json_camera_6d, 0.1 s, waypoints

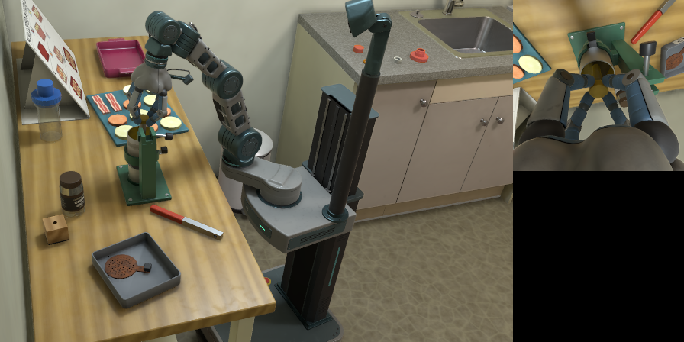R -314 -150 1618, -28 84 47, -52 28 -81, 26, tips 0 -22 157, 22 0 158, 0 23 157, -23 0 157. Base. Camera 2173, 11 -79 -60
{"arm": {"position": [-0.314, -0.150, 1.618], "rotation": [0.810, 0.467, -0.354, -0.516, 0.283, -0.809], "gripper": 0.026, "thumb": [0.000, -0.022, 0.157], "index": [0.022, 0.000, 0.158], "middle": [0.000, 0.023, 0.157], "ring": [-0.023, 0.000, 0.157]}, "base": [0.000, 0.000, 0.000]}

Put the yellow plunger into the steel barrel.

{"arm": {"position": [-0.320, -0.134, 1.625], "rotation": [0.814, 0.455, -0.361, -0.528, 0.323, -0.785], "gripper": 0.013, "thumb": [0.000, 0.002, 0.143], "index": [-0.014, 0.000, 0.134], "middle": [0.000, -0.010, 0.135], "ring": [0.012, 0.000, 0.135]}, "base": [0.000, 0.000, 0.000]}
